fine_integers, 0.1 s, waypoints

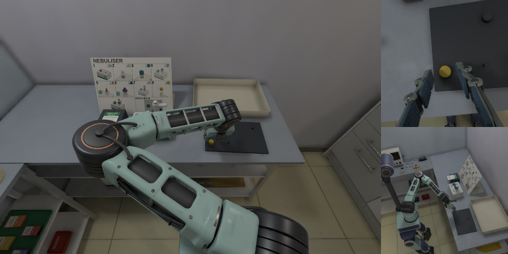R 485 44 68, 39 5 -92, 13 -99 0, 45. Head 1 49. Camera -2 137 689, 66 1 -75, 2 -100 0
48479,4441,6778,-30464,-1984,-6176,4469,220,8489

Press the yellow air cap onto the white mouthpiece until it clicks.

48923,4385,5533,-30439,-2093,-6104,4469,261,8489
